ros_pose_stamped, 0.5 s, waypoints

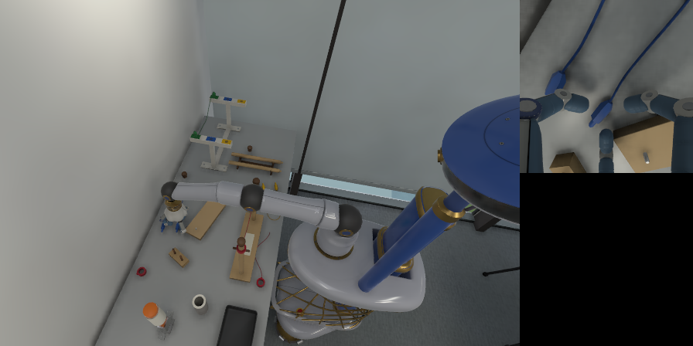R 724 13 13, 4 4 -100, -96 -26 -5, 46, tips 0 -31 133, 27 15 132, -27 15 133. Base. Camera 306 553 1175, 8 -62 -78, -98 -19 5
pose: {position: {x: 0.7236, y: 0.0132, z: 0.0127}, orientation: {x: -0.795, y: 0.606, z: -0.004, w: 0.031}}
gripper: {position: 0.0457}
thumb: {thumb_x: 0.0000, thumb_y: -0.0308, thumb_z: 0.1328}
index: {index_x: 0.0266, index_y: 0.0153, index_z: 0.1325}
middle: {middle_x: -0.0269, middle_y: 0.0154, middle_z: 0.1326}
base: {forward: 0.0000, left: 0.0000, turn_left: 0.000}

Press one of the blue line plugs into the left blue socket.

pose: {position: {x: 0.7238, y: 0.0128, z: -0.0001}, orientation: {x: -0.795, y: 0.606, z: -0.005, w: 0.032}}
gripper: {position: 0.0447}
thumb: {thumb_x: 0.0000, thumb_y: -0.0303, thumb_z: 0.1328}
index: {index_x: 0.0254, index_y: 0.0148, index_z: 0.1327}
middle: {middle_x: -0.0254, middle_y: 0.0148, middle_z: 0.1326}
base: {forward: 0.0000, left: -0.0001, turn_left: 0.000}
